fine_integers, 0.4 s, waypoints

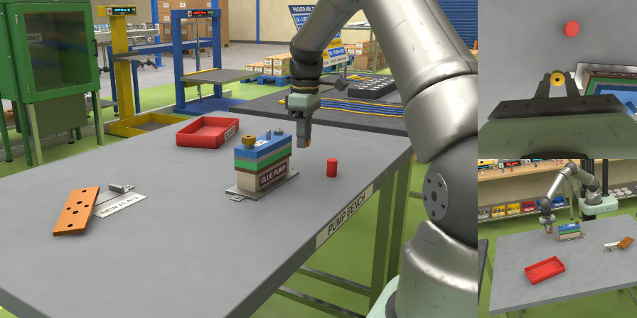R 474 -472 68, 0 0 -100, -15 99 0, 28. Base. Camera 6 487 383, 54 -78 -32, -83 -56 -1
47442,-47249,6784,2328,-31314,-37,2817,0,0,0

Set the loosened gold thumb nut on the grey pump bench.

46746,-49396,2568,-8628,-30204,-66,20,0,1,0
